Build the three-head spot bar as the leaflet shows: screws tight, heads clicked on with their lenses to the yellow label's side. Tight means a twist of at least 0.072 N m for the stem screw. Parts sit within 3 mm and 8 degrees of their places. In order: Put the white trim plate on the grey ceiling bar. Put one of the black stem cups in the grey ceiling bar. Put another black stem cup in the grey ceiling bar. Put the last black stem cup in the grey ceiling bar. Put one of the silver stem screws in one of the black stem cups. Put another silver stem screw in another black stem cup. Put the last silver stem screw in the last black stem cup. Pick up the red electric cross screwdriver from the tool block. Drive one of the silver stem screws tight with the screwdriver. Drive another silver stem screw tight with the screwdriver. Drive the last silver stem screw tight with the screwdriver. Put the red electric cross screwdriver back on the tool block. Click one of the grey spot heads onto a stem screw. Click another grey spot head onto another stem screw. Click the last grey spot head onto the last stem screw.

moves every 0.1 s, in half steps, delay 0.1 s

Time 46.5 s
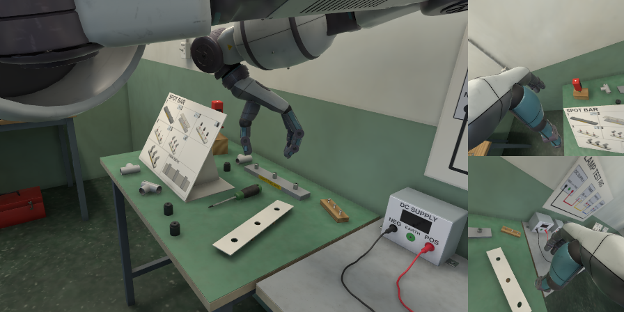C521 R516566420504599490598494480074t521511653i530605655m506605654e565472360 L423501550500600500448500414119t522514652i530370654m506370654e332517484

R492598517507536501500e481526556
R497602519510536502500e488558542
R502606519510534502500e492572532
R502602519509532500500e490572528
R503594516508528499500e489566524
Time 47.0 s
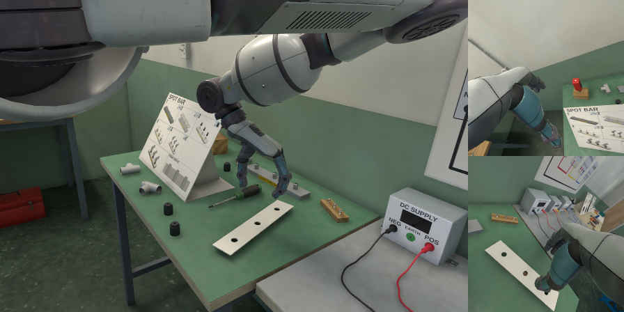C521 R515593425500600496586498449074t521511653i530605655m506605654e561486372 L423501550500600500448500414119t522514652i530370654m506370654e332517484

R501584513508524499500e489558520
R501566508506520499500
R502542504504514498500
R501520502
hold
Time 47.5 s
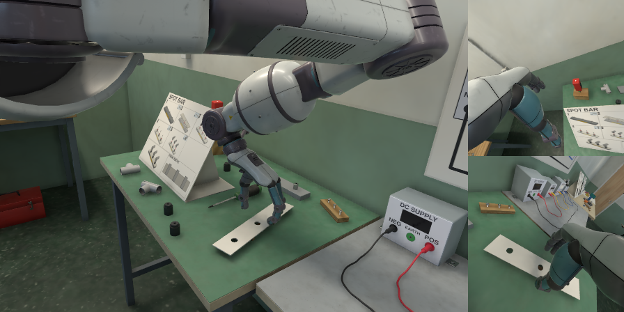C521 R516608428501600500577499436074t521511653i530605655m506605654e558497376 L423501550500600500448500414119t522514652i530370654m506370654e332517484

hold
hold
R499514498
R499526498501500502500
R498530496
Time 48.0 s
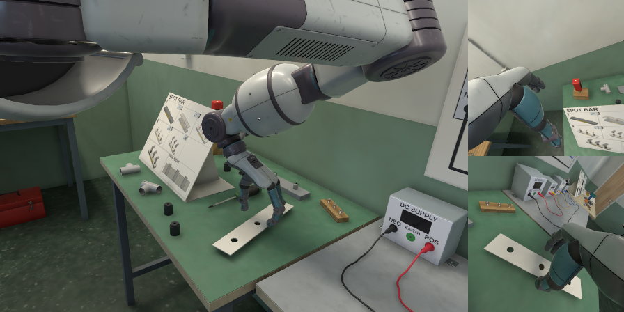C521 R515611427500600500577500437074t521511653i530605655m506605654e558499376 L423501550500600500448500414119t522514652i530370654m506370654e332517484

R501522497
R500520500
R500518500
R500512500
R500504500
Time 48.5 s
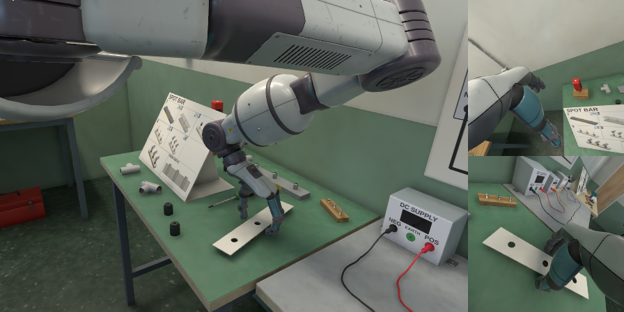C521 R515616427500600500577500436074t521511653i530605655m506605654e558502377 L423501550500600500448500414119t522514652i530370654m506370654e332517484

hold
Rt500502500i500499500m500498500
Rt500506500i500496500m500495500
Rt500509500i500492500m500491500
Rt500510500i500490500m500490500
Rt500504500i500495500m500495500
Rt500503500i500495500m500496500
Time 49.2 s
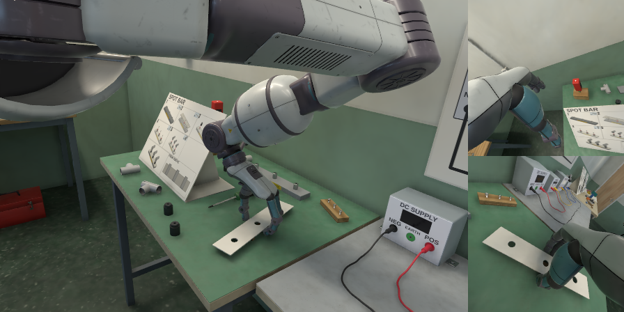C521 R515616427500600500577500437056t522520653i530596655m506596655e558502377 L423501550500600500448500414119t522514652i530370654m506370654e332517484

Rt500503499i500497499m500498499
Rt501514498i500491499m500495499
Rt501523496i500486497m500493498
Rt501521497i500488498
Rt501519497i500487498m500492499
Rt501516498i500489499m500493499
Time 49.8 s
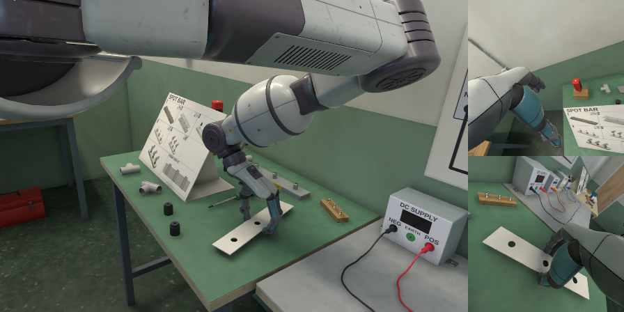C521 R515616427500600500577500436053t522521653i530594654m506595654e558502377 L423501550500600500448500414119t522514652i530370654m506370654e332517484

Rt501514498i500491499m500494499
R500496500500498500500t500511499i500493499m500495499
R502472504500494500500t500509499i500494499m500496499
R504446509500488500500t500508499i500495499 L500500500
R512440528500478500500t500508499m500497499
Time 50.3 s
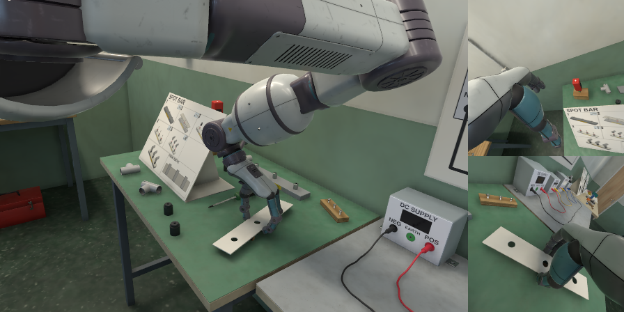C521 R516612428500600501579500439053t521520653i530594655m506594654e559498376 L423501550500600500448500414119t522514652i530370654m506370654e332517484

R522450550500470500500i500496499
R528466569500464500500e491460519
R532480578500462500500e488466523
R534488583502462499500t501510499i500495500e487476521
R533490586502464499500t501511499i499494500m500496500e488482518
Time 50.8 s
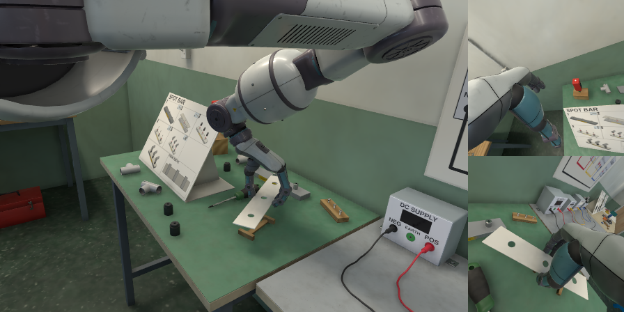C521 R522603443500600500594500465054t521520653i530594654m506594654e557488379 L423501550500600500448500414119t522514652i530370654m506370654e332517484

R530492585502464499500e488484518
R529496581501462502500e488488518
R526494580501462502500t500509499i500494499
R524492581502462499500t500507499i500495499
R520492581502462499500i500496499m501497499
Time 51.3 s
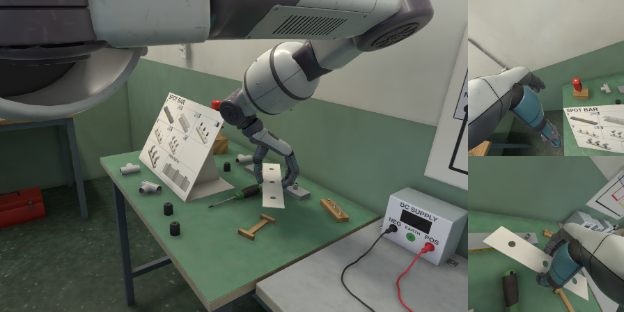C521 R529601466499600499600501499054t522520653i529594655m505594655e553485385 L423501550500600500448500414119t522514652i530370654m506370654e332517484

R517492580503464501500t500506500
R516492578503464501500t500507499
R516494576503462501500t500509499i500496500m500497499
R512498573504462500500t500510499i500495500
R511504570504464500500e487502516
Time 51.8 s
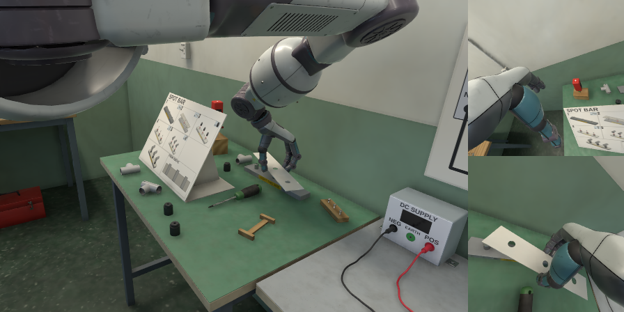C521 R534599487499600498594502533054t522520653i529594655m506594655e550484389 L423501550500600500448500414119t522514652i530370654m506370654e332517484

R508518560504466498500m500496499
R506528548504468498500t500509499
R501538528503474501500t500508499i500495499
R502536514503482501500m500497499
R502524504t500507499i500496499
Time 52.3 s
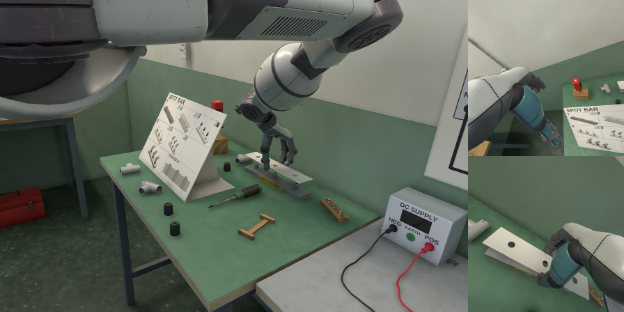C521 R535605499500600498581501558054t521520653i529594655m506594654e548489392 L423501550500600500448500414119t522514652i530370654m506370654e332517484

R500510500503498501500t500508499
Rt500509499i500495500
Rt500511499m500496500
hold
Rm500496499
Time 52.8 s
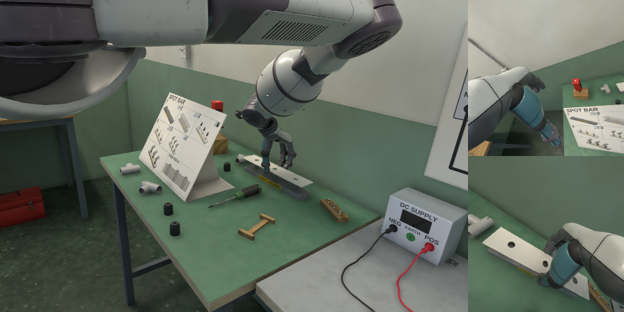C521 R535607500499600500580501560054t521520653i530594655m506594655e548490392 L423501550500600500448500414119t522514652i530370654m506370654e332517484

R502506499501500502500t500508499
R502514499502498504500t500507499i500495499
R502520499t500506499i500496499m500497499
R502520499
R500520500t501508499
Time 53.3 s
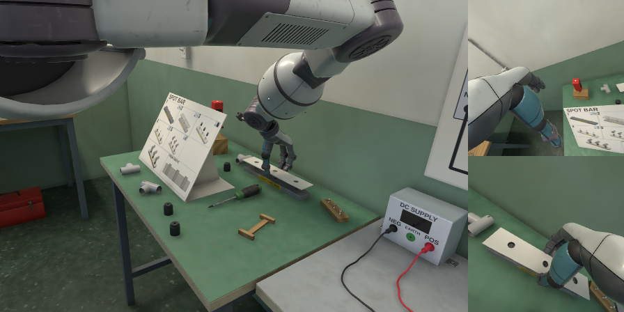C521 R535610500498600500580502561054t521520653i530594655m506594654e548492392 L423501550500600500448500414119t522514652i530370654m506370654e332517484

R500518500t501510499i500495500
R500518500t501512499m500496500
R500518500i500494499
R499514498t500510499m500496499
Rt500509499i500495499
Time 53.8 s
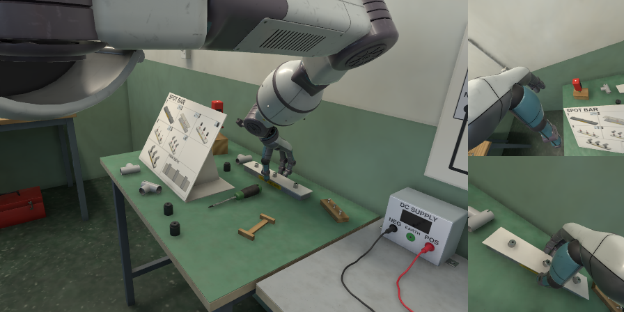C521 R535615500498600500580502561053t522521653i530594655m506594655e547495393 L423501550500600500448500414119t522514652i530370654m506370654e332517484

Rt500508499
Rm500497499
hold
Rt500504500i500498500m500498500
Rt500501500i499500500m500499500
Rt500499500i500501500m500501500
hold
Rt500499500i500501500m500501500
Rt500499500i500501500m500501500
Rt500495500i500506500m500505500
Ri500505500m500505500
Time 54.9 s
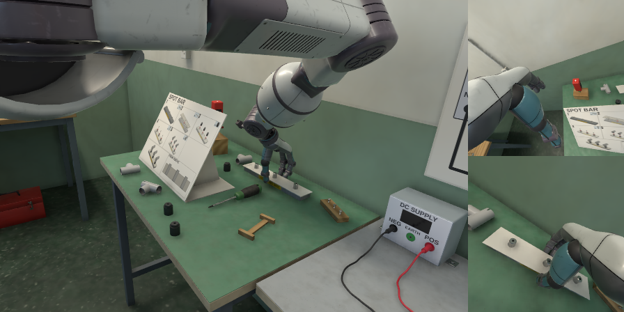C521 R535615499498600500580502560058t521518653i529596655m506596654e547495393 L423501550500600500448500414119t522514652i530370654m506370654e332517484

Rt500497500
hold
hold
hold
R500472500 L508520473t500497501i500503501m500503500
R499440498 L515542445t500494501i500507501m500507500
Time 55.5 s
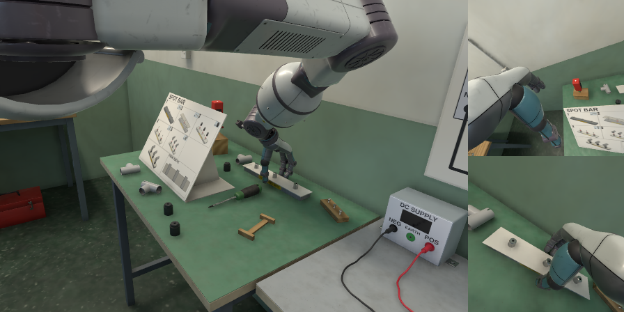C521 R535614499498600500580502560066t521514653i529601655m506601654e548494392 L424502548500600500448500414119t522513652i530371654m506370654e332518483

R496414491500502500500e514440483 L520556426500502500500t500490501i500510501m500510500
R489404481500504500500e516432478 L521560419t500489500i500510500m500511500
R484398472498504501500e518430470 L524564415t500490500i500509500m500511500
R482398464498504501500e518432466 L525564417t500490500i500510500m500511500
R478398459498506501500 L527564416t500490500i500510500m500511500
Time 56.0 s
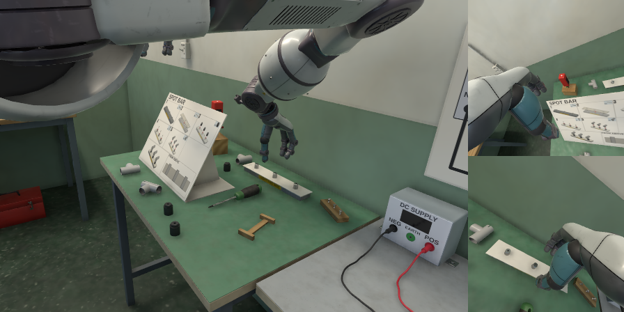C521 R532588494498600501581501558066t521514653i529601655m506601654e553477385 L430518527500600501448501415090t522498653i530387655m506387654e326530478

R476402456497506499500 L527566416496502502500t500489500i500511500m500511500
R476400456497506499500 L528564418t500488500i500510500m500511500
R476398456497506499500 L528564418t500489500i500511500m500511500
R476400456498506501500e504436463 L528566418t500490500i500511500m500511500
R476398456498508501500 L529566417t500491500i500505500m500505500
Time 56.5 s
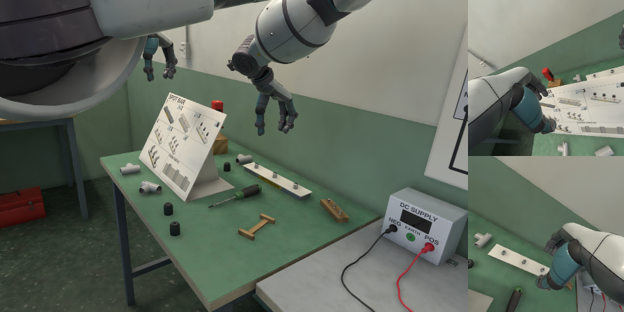C521 R526562482499600501585500553066t521514653i529601655m506601654e556460374 L437536505500600500447500415056t522481653i530404655m506404654e325541473

R477398458496508500500 L529564417t500498500i500505500m500505500
R479398457496508500500 L529564417499502503500t500498500i500503500
R477398458497506499500e495440463 L529564417t500502500i500501500m499500500
R477398458498506501500e494442461 L529564417t500495499i500504499m500501499
R477398458498508501500e492442462 L527564416498502501500t500499500i500501500m500501500
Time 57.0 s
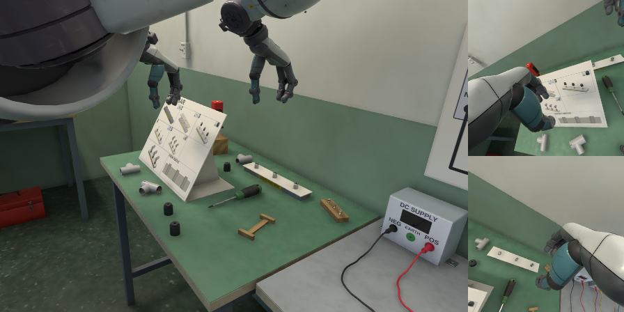C521 R521535470500600501588500548066t521514653i529601655m506601654e556445363 L445553482499600499447499415048t522477653i530409655m505408654e330552468

R476400456497508499500 L527562416i500501500m501500500
R478406459497506499500 L527560416t500495500i500503500m500502500
R482420464496506500500 L526564414t500499500i500499500m500501500e526542475
R488438472498506501500 L526562414500502500500t500498500i500501500
R490458482498504501500 L526560414t499501500i500498500
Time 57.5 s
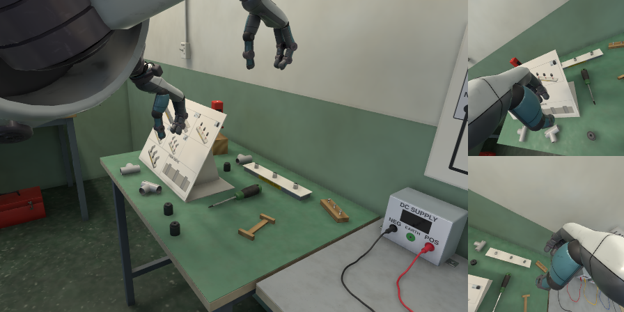C521 R516512460500600501591500542066t521514653i529601655m506601654e554434354 L452569460499600499446499416043t522473653i530411655m506410654e336564462

R494480492 L523562412
L521562412500502500500
L521560412500504500500
L519560413500504500500e523542464
L517564414e520540461
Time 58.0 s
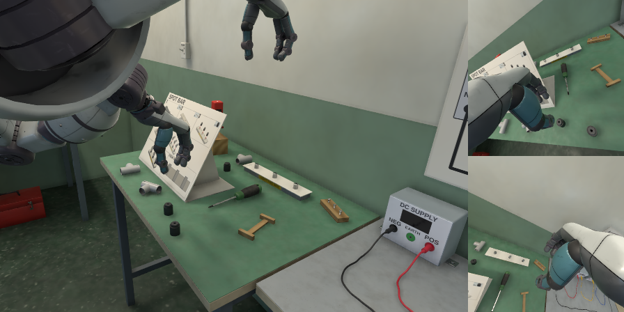C521 R515509459500600500591500541066t521514653i529601655m506601654e554433353 L458586436499600499444499417044t521474653i530410655m506410654e344577451

L516566417501502497500e516540456
L513566425e507536456
L511564436500504500500e502532460
L508556457e494520472
L502546475e488512481
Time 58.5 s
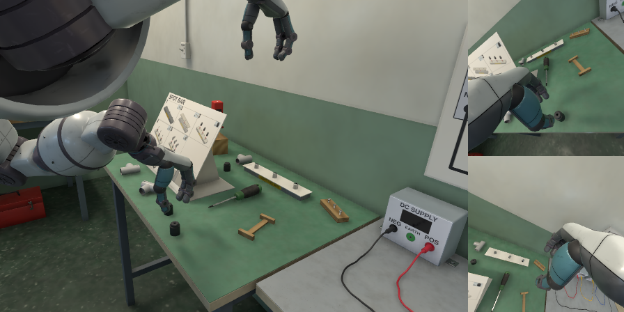C521 R515509459500600500591500541066t521514653i529601655m506601654e554433353 L461602418500600500442500418044t521474653i530410655m506410654e346585441

L500526491499500498500
hold
hold
hold
L501516502
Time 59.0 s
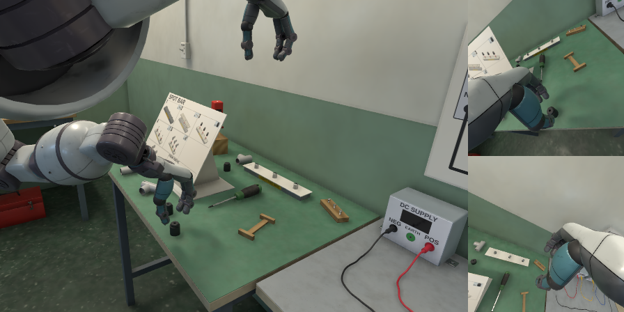C521 R515509459500600500591500541066t521514653i529601655m506601654e554433353 L462606417501600500442500418044t521474653i530410655m506410654e344586440

L501532502
L499536503
L499528503
L498526501
L500526500e492500501
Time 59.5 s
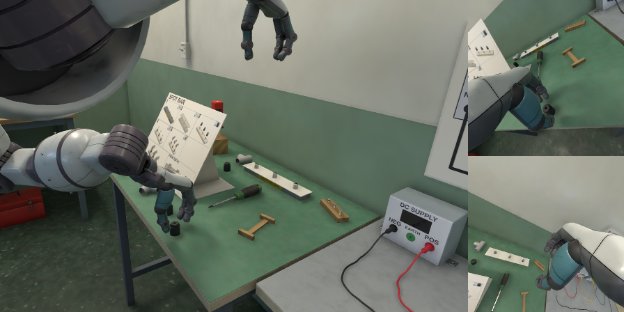C521 R515509459500600500591500541066t521514653i529601655m506601654e554433353 L462613417500600500442500418044t521474653i530410655m506410654e341587438

L500516500e497498503
L500504500
hold
Lt500499500i500502500m500501500
Lt500495500i500505500m500505500
Lt500492500i500508500m500508500
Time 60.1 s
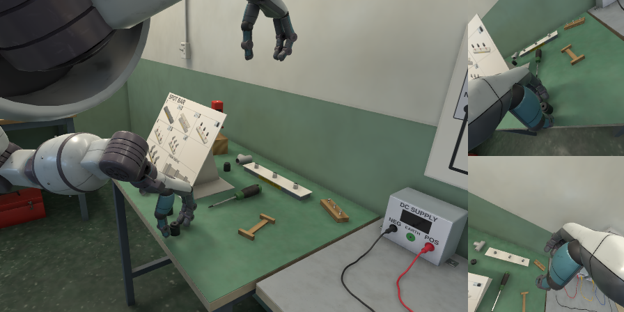C521 R515509459500600500591500541066t521514653i529601655m506601654e554433353 L462615417501600500442500418042t521474653i530411655m506411654e341587438

Lt500489500i500510500m500510500
Lt501500500i500501500m500499500
Lt501493499i500505499m500502500
Lt500501500i500502500
Lt500497500i500505500m500505500
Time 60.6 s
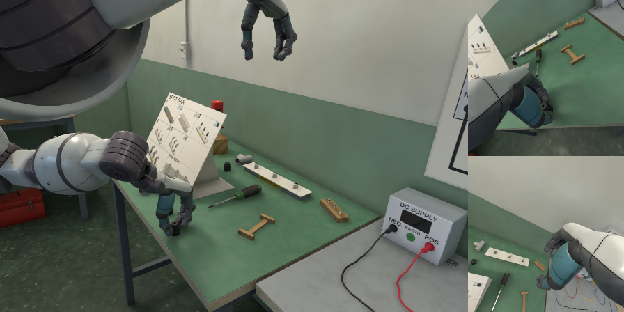C521 R515509459500600500591500541066t521514653i529601655m506601654e554433353 L462615417501600500442500418025t522464653i530420654m506417654e341587438

Lt499498500m500505500
hold
Li500502500m500501500
Lt501490498i500507498m500502499
Lt502482495i500512496m500505498
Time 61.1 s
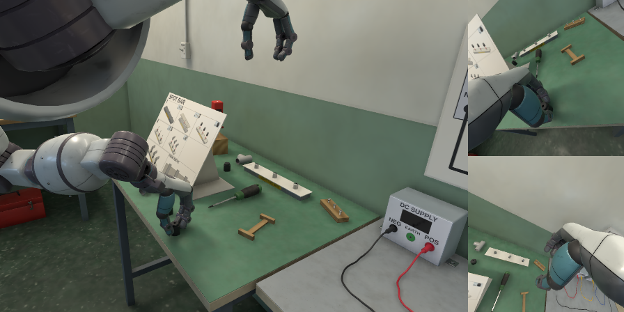C521 R515509459500600500591500541066t521514653i529601655m506601654e554433353 L462615417501600500442500418020t521463653i530423655m506422655e341587438

hold
Lt501489497i500508498
Lt501492498i500506499
hold
L500496500t501494499i499505499m500503499
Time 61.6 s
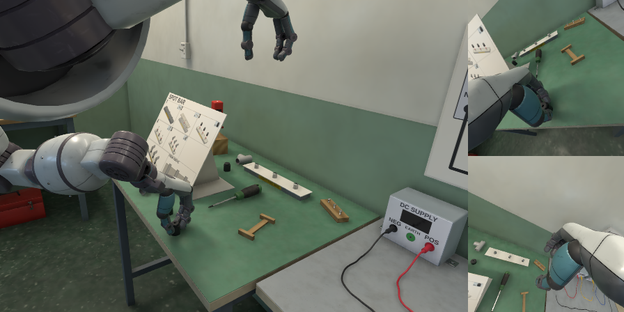C521 R515509459500600500591500541066t521514653i529601655m506601654e554433353 L462615417501600500442500418017t522461653i530425655m506423654e341587438

L503472501
L509446507501498502500t500495499i499504499
L533434521501494502500i500503499m500502500
L557440536500492500500t500495499e581496521
L575454548500492500500e589492524
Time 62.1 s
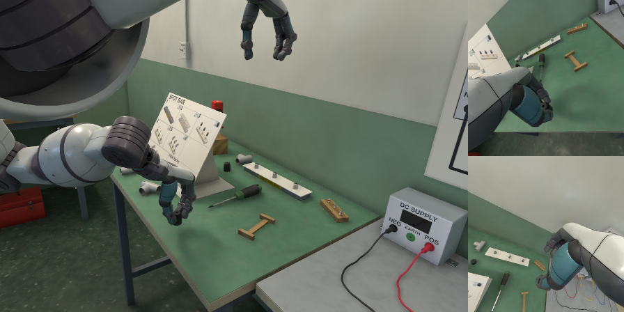C521 R515509459500600500591500541066t521514653i529601655m506601654e554433353 L466604420501600500445500417018t522462653i530425655m505423655e352587441

L586470556500490500500t500497499i500502499m501501499e589490520
L588482558500490500500i500501499e586490513
L588484558500492500500t500497499e581486511
L588488558502492499500t500496499i500502500e578484510
L588490558502492499500t501493498i500505499m500503499e576482510
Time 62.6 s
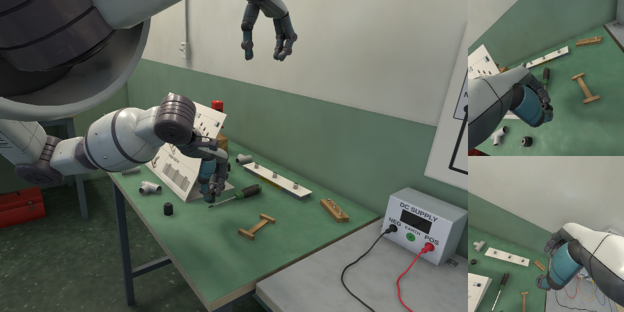C521 R515509459500600500591500541066t521514653i529601655m506601654e554433353 L489598435499600499451499413019t522463653i530424654m506422654e375583445

L589492559502492499500t501490497i500507498e576482508
L589490559501492497500i499506498e575478507
L590490557501492497500t501491498m500504499e574474505
L588490558503492497500t501491498e574472505
L588490558504492498500i500506498e575470502
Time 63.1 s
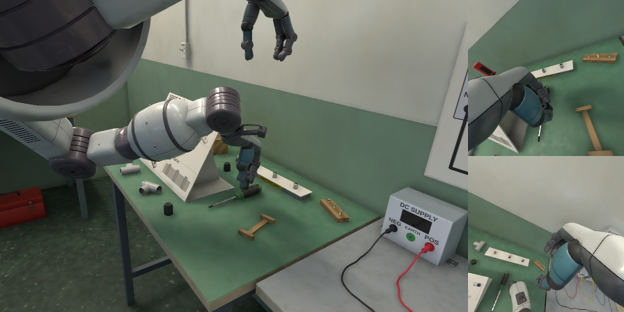C521 R515509459500600500591500541066t521514653i529601655m506601654e554433353 L513595451499600499458499409017t522462653i529425654m506423654e396577447

L589492559501492497500e574466500
L589490559501492497500e576460500
L589492559503492497500t501492498i500505499m500503499e575460498
L588498558504490498500i500504499e575454498
L586504558504490498500e571434513
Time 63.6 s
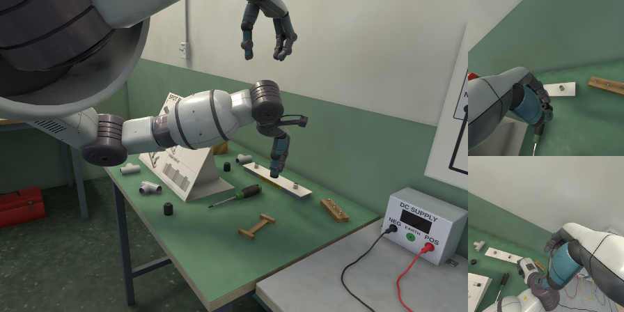C521 R515510459500600500591500541066t521514653i529601655m506601654e554433353 L536593466499600499466499406017t522462653i530425654m506423654e417566447

L580518553503492497500e561424524
L564532546503492497500t500493499e550432520
L540542531501492497500m500502499e530454513
L520538515e514472511
L505526507t501494498i499503499e500490509
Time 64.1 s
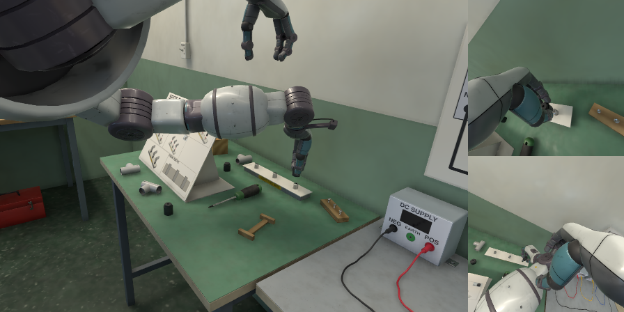C521 R515509459500600500591500541066t521514653i529601655m506601654e554433353 L553600477499600500473499404017t522462653i530425654m505423654e430550451

Lt501495498
Lt500497499i500502499m501501499
hold
L500502500t500494499i500503499m500502499
L497510499501500497500t501492498i500504499e493500505
